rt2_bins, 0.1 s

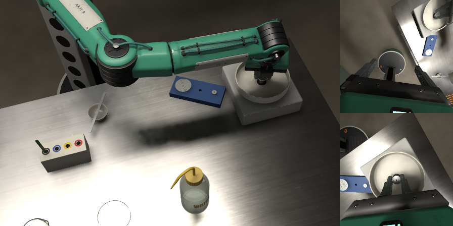R 718 -191 95, -7 24 -97, 95 30 0, 23. L 501 -10 317, 0 0 -100, 0 -100 0, 110. Camera 863 -991 1097, -28 48 -83, 91 42 -6

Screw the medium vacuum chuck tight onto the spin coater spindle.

0 128 128 128 128 128 84 255 128 128 128 128 128 128 0
